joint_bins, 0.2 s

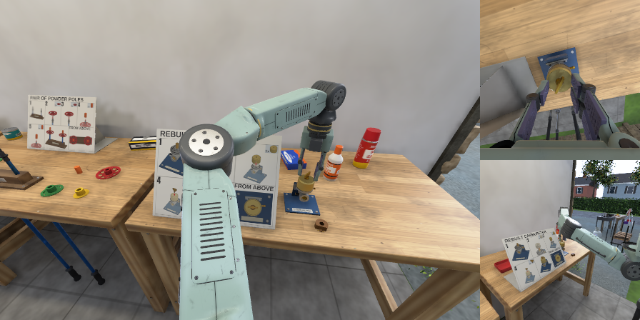R joints -22 115 88 75 66 98 -38, 769 -186 150, 0 0 -100, -30 -95 0, 39. Torso joints 612. Base. Head 4 32. Camera 245 6 514, 85 6 -53, 7 -100 0

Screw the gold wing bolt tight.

128 128 128 128 128 128 43 83 127 128 128 128 128 128
